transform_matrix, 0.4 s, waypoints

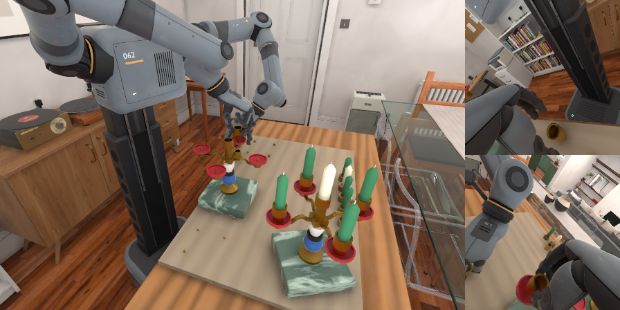R 412 90 226, -5 0 -100, 71 70 -4, 20, tips 16 27 123, 25 66 125, 6 61 124, -14 43 56. L 317 208 90, 1 0 -100, 50 86 1, 61, tips 17 -8 124, 27 -86 124, 6 -86 124, -13 -40 66. Base. Camera 869 -441 567, -57 63 -53, 75 67 -1
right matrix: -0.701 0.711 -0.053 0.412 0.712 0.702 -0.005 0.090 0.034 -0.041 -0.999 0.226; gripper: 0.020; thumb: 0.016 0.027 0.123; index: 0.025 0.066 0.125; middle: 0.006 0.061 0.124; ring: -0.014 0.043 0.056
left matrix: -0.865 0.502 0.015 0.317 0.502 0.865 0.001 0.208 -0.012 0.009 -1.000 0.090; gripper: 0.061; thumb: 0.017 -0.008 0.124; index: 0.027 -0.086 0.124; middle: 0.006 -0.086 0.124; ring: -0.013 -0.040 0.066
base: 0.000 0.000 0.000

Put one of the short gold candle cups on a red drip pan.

right matrix: -0.702 0.711 -0.053 0.412 0.712 0.702 -0.005 0.090 0.034 -0.041 -0.999 0.217; gripper: 0.005; thumb: 0.019 0.045 0.118; index: 0.024 0.052 0.121; middle: 0.006 0.057 0.122; ring: -0.013 0.042 0.057
left thumb: 0.017 -0.007 0.124; ring: -0.013 -0.040 0.067
